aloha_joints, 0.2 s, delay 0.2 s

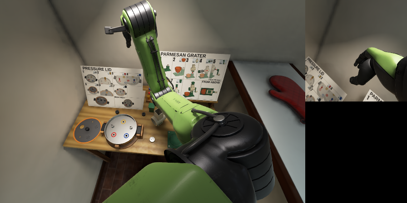R joints 48 17 122 -111 19, 586 -269 507, 42 -7 -91, 83 -37 41, 39, tips 15 20 125, 21 74 126, 4 74 125, -12 74 122. Torso joints 861. Base. Head -37 54. Camera 108 -44 766, 46 -35 -81, -60 -80 0
[0.838, 0.291, 2.137, -1.930, 0.333, 0.41, 0.015, 0.020, 0.125, 0.021, 0.074, 0.126, 0.004, 0.074, 0.125, -0.012, 0.074, 0.122, 0.861, 0.000, 0.000, 0.000, -0.650, 0.950]

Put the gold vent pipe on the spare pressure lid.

[0.837, 0.293, 2.139, -1.931, 0.334, 0.41, 0.015, 0.020, 0.125, 0.021, 0.074, 0.126, 0.004, 0.074, 0.125, -0.012, 0.074, 0.122, 0.861, 0.000, 0.000, 0.169, -0.650, 0.949]
